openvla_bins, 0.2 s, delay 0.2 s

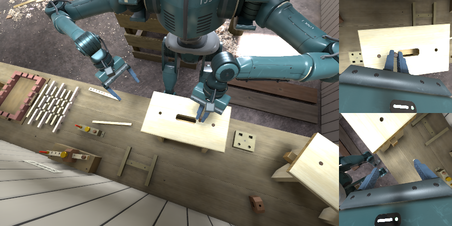R -176 -102 648, 40 56 72, -66 73 -20, 97. L 115 15 563, -14 65 75, -84 -48 26, 10. Base. Camera 826, -9 -34 -94

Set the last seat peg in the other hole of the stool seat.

128 128 128 128 128 128 224 92 120 138 129 131 131 0 128 128 128
